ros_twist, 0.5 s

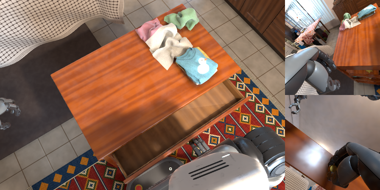R 188 -222 679, 96 7 -27, 26 3 96, 13, tips 15 33 122, 25 61 124, 6 63 125, -13 57 121. L 555 363 1067, 1 0 -100, -62 78 -1, 29, tips 16 -24 123, 26 -69 124, 6 -70 125, -15 -70 121. Base. Camera 143 73 1834, 32 -17 -93, -50 -87 -1

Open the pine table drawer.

right_twist: {linear: {x: -0.025, y: -0.001, z: -0.001}, angular: {x: 0.00, y: 0.00, z: 0.00}}
right_gripper: {position: 0.001}
right_thumb: {thumb_x: 0.000, thumb_y: 0.000, thumb_z: 0.000}
right_index: {index_x: 0.000, index_y: 0.000, index_z: 0.000}
right_middle: {middle_x: 0.000, middle_y: 0.000, middle_z: 0.000}
right_ring: {ring_x: 0.000, ring_y: 0.000, ring_z: 0.000}
left_twist: {linear: {x: 0.000, y: 0.000, z: 0.000}, angular: {x: 0.00, y: 0.00, z: 0.00}}
left_gripper: {position: 0.030}
left_thumb: {thumb_x: 0.000, thumb_y: 0.000, thumb_z: 0.000}
left_index: {index_x: 0.000, index_y: 0.000, index_z: 0.000}
left_middle: {middle_x: 0.000, middle_y: 0.000, middle_z: 0.000}
left_ring: {ring_x: 0.000, ring_y: 0.000, ring_z: 0.000}
cmd_vel: {linear: {x: 0.000, y: 0.000}, angular: {z: 0.000}}
